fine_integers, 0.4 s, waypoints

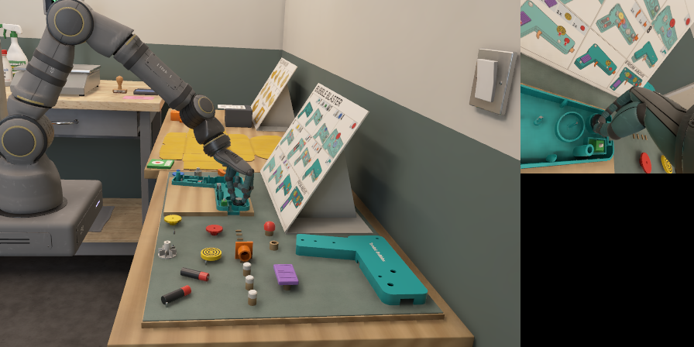R 522 -2 44, 0 0 -100, 88 -48 0, 6, tips 14 26 105, 13 53 106, 5 38 52. Base. Camera 451 -1063 442, 11 95 -30, 99 -9 5
52220,-217,4409,-26953,-16069,16,646,1369,2608,10510,1279,5270,10586,549,3759,5244,0,0,0

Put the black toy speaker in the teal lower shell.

52146,-137,4730,-26943,-16093,20,1153,1361,2202,10506,1283,5632,10579,548,3658,5594,-17,-6,1
